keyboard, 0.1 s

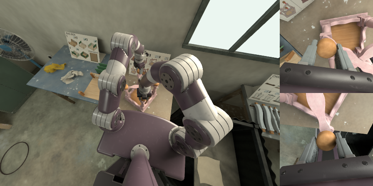R 28 661 288, 0 100 -1, 100 0 4, 45. L -5 661 557, 0 100 0, 54 0 -84, 44. Base. Camera 1681, 0 89 45, 100 0 0

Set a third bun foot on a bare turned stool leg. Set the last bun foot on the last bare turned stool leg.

R> f1 x10 L> a1 f1 x10
